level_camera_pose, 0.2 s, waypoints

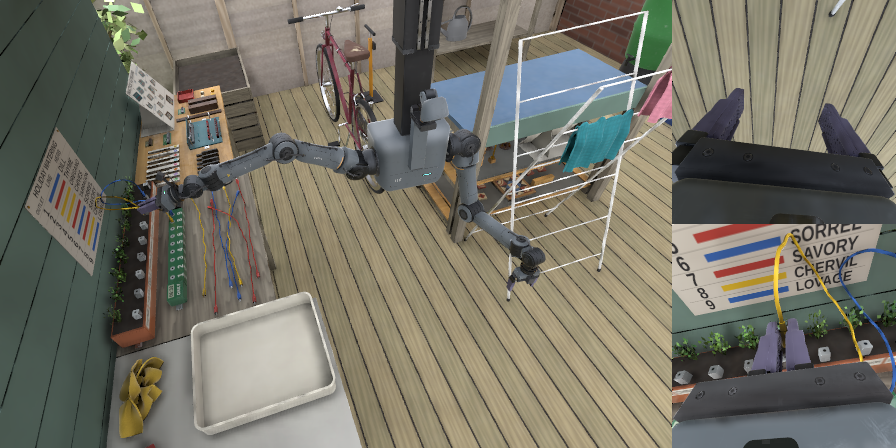R -804 939 998, -94 21 -25, -26 0 97, 12. L 713 1534 964, 0 100 0, 98 0 20, 94. Base. Camera 1976, -6 74 67, 100 9 0
R299735500406521475474500597012 L678884491500600500598500520094 B500500500

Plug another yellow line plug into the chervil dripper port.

R298736501406522475474500597000
